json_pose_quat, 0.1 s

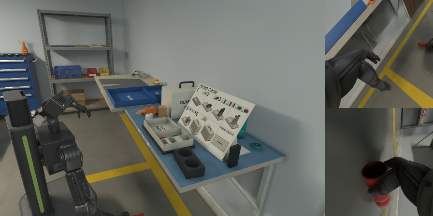R 366 -289 29, 60 -23 -77, 35 94 -1, 52, tips 14 5 105, 17 69 105, 3 70 105, -11 68 102, -23 65 92. L 342 329 668, 14 -11 -98, -75 64 -18, 71, tips 13 3 104, 20 -81 106, 5 -81 106, -9 -34 56, -18 -33 50. Base. Camera -160 -1262 1357, 61 71 -36, 77 -64 3
{"right": {"position": [0.366, -0.289, 0.029], "rotation": [0.336, 0.165, 0.925, -0.063], "gripper": 0.052, "thumb": [0.014, 0.005, 0.105], "index": [0.017, 0.069, 0.105], "middle": [0.003, 0.070, 0.105], "ring": [-0.011, 0.068, 0.102], "little": [-0.023, 0.065, 0.092]}, "left": {"position": [0.342, 0.329, 0.668], "rotation": [0.039, -0.420, 0.903, -0.080], "gripper": 0.071, "thumb": [0.013, 0.003, 0.104], "index": [0.020, -0.081, 0.106], "middle": [0.005, -0.081, 0.106], "ring": [-0.009, -0.034, 0.056], "little": [-0.018, -0.033, 0.050]}, "base": [0.000, 0.000, 0.000]}

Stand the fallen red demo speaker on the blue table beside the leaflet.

{"right": {"position": [0.366, -0.290, 0.036], "rotation": [0.334, 0.167, 0.925, -0.063], "gripper": 0.037, "thumb": [0.015, 0.053, 0.089], "index": [0.017, 0.041, 0.098], "middle": [0.004, 0.053, 0.101], "ring": [-0.010, 0.061, 0.102]}, "left": {"rotation": [0.039, -0.420, 0.903, -0.079], "thumb": [0.012, 0.003, 0.104], "ring": [-0.009, -0.034, 0.055], "little": [-0.017, -0.033, 0.049]}}
